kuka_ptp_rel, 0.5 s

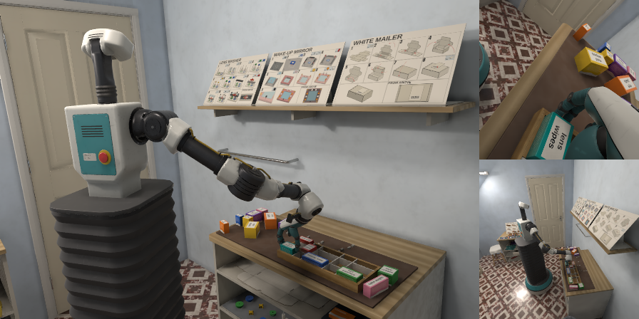R joints -3 56 62 99 -70 -96, 292 -545 62, 1 -1 -100, 52 85 0, 59, tips 15 9 124, 23 83 125, 7 84 126, -10 41 57, -22 42 52. Torso joints 460. Base. Camera -963 -774 699, 93 31 -21, 30 -95 -6

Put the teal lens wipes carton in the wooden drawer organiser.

PTP_REL {A1 0.88, A2 -0.90, A3 -1.18, A4 -0.91, A5 -0.28, A6 -0.68}
GRIP(44.4)
